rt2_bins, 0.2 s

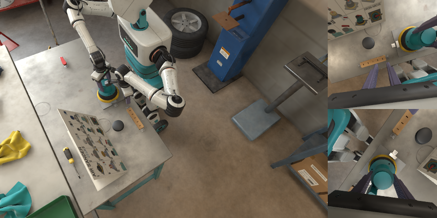R 353 33 108, 0 0 -100, 87 49 0, 71. L 300 228 167, 0 0 -100, -15 -99 0, 31. Base. Camera 526 801 1203, -32 -34 -88, -83 56 8

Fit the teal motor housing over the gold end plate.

0 128 128 126 128 128 128 87 128 128 128 128 128 128 193 128 128 128
